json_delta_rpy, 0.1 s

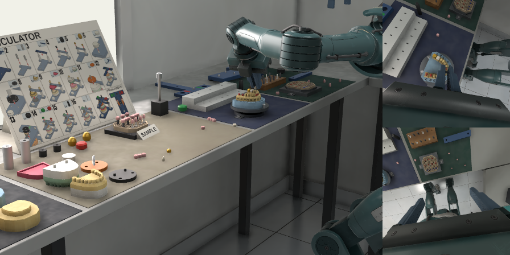R 325 -135 291, 0 0 -100, 0 -100 0, 110. L 387 258 94, 10 -58 -81, -99 -17 0, 7. Base. Camera -544 1789 553, 57 -76 -31, -80 -61 0

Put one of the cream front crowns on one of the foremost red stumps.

{"left": {"position": {"x": -0.4, "y": -1.9, "z": -1.1}, "rotation": {"roll": 0.2, "pitch": 0.2, "yaw": 0.0}, "grip": 0.07}}
